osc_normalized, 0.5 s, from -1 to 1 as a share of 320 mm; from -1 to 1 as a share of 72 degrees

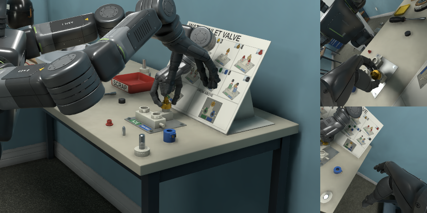R 533 -205 201, 0 0 -100, 92 38 0, 96, tips 15 -12 123, 21 106 124, 4 106 125, -13 107 122, -28 104 102. L 534 107 64, 0 0 -100, 100 5 0, 30, tips 14 -26 124, 24 -70 126, 7 -71 126, -10 -43 56, -22 -42 51. Camera 261 -1452 564, 15 94 -31, 99 -16 1

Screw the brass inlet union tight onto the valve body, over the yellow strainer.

[0.000, 0.002, 0.000, 0.000, 0.000, 0.000, -1.00, 0.000, 0.000, 0.000, 0.000, 0.000, 0.000, 0.000, 0.000, 0.000, 0.000, 0.000, 0.000, 0.000, 0.000, 0.000, -0.002, 0.009, 0.015, 0.009, -0.007, 0.825, 0.13, -0.001, 0.018, 0.000, 0.000, -0.016, 0.000, 0.000, -0.013, -0.002, 0.001, 0.005, 0.019, 0.002, 0.010, 0.017]
